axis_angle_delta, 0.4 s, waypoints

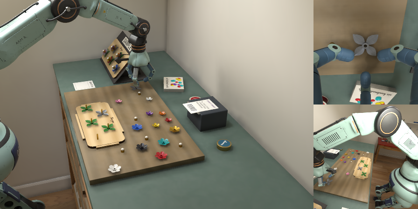R 593 194 50, 0 1 -100, 54 84 0, 40, tips 0 -28 133, 24 14 133, -25 14 132. Base. Camera 172 -1209 761, 30 82 -49, 94 -33 1

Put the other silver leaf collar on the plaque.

position: -0.2 0.0 -2.8; rotation: -0.02 0.05 -1.00 0.7; gripper: 4.0; thumb: 0.0 0.0 0.0; index: 0.0 0.0 0.0; middle: 0.0 0.0 0.0
base: 0.0 0.0 0.0
